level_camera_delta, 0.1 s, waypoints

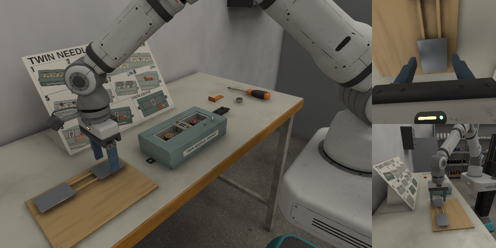R -218 389 516, 0 100 0, -72 0 69, 68. Base. Camera 1229, -2 49 87, 100 4 0

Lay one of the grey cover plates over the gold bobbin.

R501508499 B500500500
